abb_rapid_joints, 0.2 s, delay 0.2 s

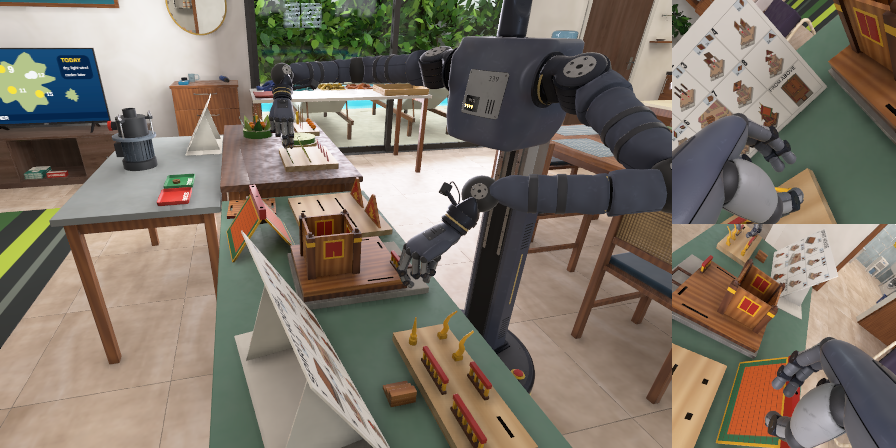R joints 66 77 -66 86 117 -70 -61, 500 -420 302, 0 0 -100, 45 89 1, 23, tips 15 28 124, 24 65 125, 6 65 125, -10 40 66, -22 39 59. L joints 47 59 -73 115 33 -53 50, 498 212 148, 1 0 -100, -96 29 -1, 25, tips 15 -27 125, 24 -67 125, 6 -67 126, -10 -40 66, -21 -39 60. Torso joints 766. Base. Camera 1028 725 632, -47 -76 -44, -85 52 1
T_ROB_R: MoveAbsJ [66.0,77.4,-66.0,86.3,116.9,-69.9,-61.1], vmax, fine, tool0;
T_ROB_R: g_MoveTo 22.6;
T_ROB_R: Set_thumb [15.3,27.7,123.9];
T_ROB_R: Set_index [23.8,65.4,125.2];
T_ROB_R: Set_middle [6.1,65.3,125.1];
T_ROB_R: Set_ring [-9.8,40.1,65.8];
T_ROB_R: Set_little [-21.5,38.9,59.3];
T_ROB_L: MoveAbsJ [46.9,58.6,-72.9,114.7,33.4,-52.8,49.6], vmax, fine, tool0;
T_ROB_L: g_MoveTo 24.7;
T_ROB_L: Set_thumb [15.4,-27.0,124.5];
T_ROB_L: Set_index [24.2,-66.9,125.3];
T_ROB_L: Set_middle [6.3,-66.7,125.6];
T_ROB_L: Set_ring [-9.9,-40.0,66.0];
T_ROB_L: Set_little [-21.5,-38.9,59.7];
Set_torso [765.7];
Set_base [0.0,0.0,0.0];

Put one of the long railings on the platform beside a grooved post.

T_ROB_R: g_MoveTo 22.5;
T_ROB_R: Set_thumb [15.6,27.0,124.0];
T_ROB_R: Set_index [23.5,64.9,125.0];
T_ROB_R: Set_ring [-9.7,40.0,65.4];
T_ROB_R: Set_little [-21.3,38.9,59.4];
T_ROB_L: MoveAbsJ [50.4,63.2,-75.2,99.5,49.5,-38.3,31.9], vmax, fine, tool0;
T_ROB_L: g_MoveTo 24.6;
T_ROB_L: Set_thumb [15.3,-27.2,124.5];
T_ROB_L: Set_middle [6.9,-67.3,125.5];
T_ROB_L: Set_ring [-9.9,-39.9,65.9];
T_ROB_L: Set_little [-21.3,-38.8,59.8];
Set_base [-0.1,-0.1,0.0];
